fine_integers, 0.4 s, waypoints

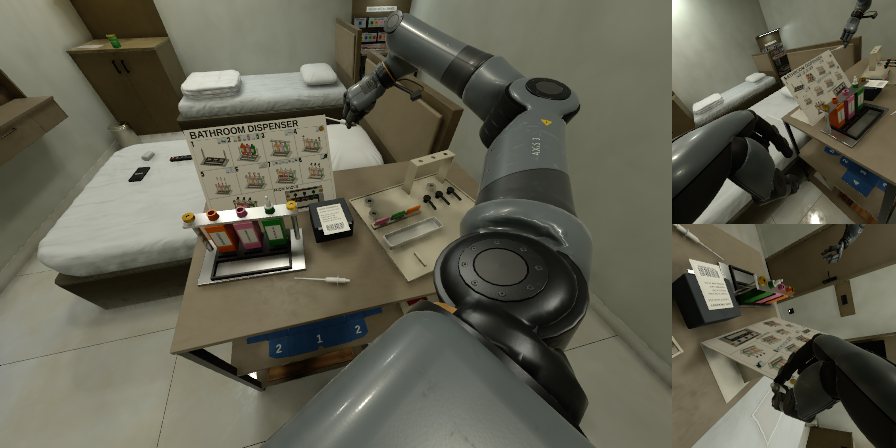R 630 -514 263, 51 -7 -86, 11 99 -1, 0, tips 16 35 124, 24 58 125, 6 44 65, -13 42 57. L 617 355 304, -16 -30 -94, -68 72 -12, 12, tips 17 -26 124, 25 -67 125, 6 -44 75, -13 -40 66. Base. Head -38 48. Camera 112 -49 565, 53 -41 -74, -62 -79 0
63007,-51402,26313,1458,26023,-529,4,1594,3455,12351,2446,5786,12486,560,4432,6461,-1348,4217,5719,61665,35495,30371,10294,-26666,3308,1232,1664,-2640,12359,2527,-6654,12524,560,-4390,7467,-1309,-3997,6634,0,0,0,-6624,8373

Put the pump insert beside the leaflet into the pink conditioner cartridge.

62553,-46930,34695,-393,26498,-1593,0,1813,4198,12183,2345,4987,12238,560,4345,6514,-1338,4221,5709,61665,35533,30381,10296,-26664,3315,1233,1739,-2628,12356,2558,-6572,12522,560,-4342,7486,-1324,-4004,6606,0,0,0,-6618,8373
